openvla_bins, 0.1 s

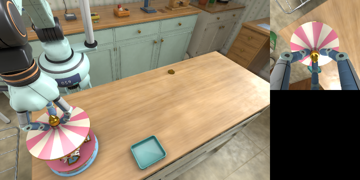R -220 79 384, -3 70 72, 51 -60 61, 31, tips 0 -24 146, 20 12 146, -20 12 146. Base. Camera 548, 3 -70 -71

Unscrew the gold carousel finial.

128 128 128 127 157 158 56 128 128 128 128 128 128 128 128 128 128 128 128
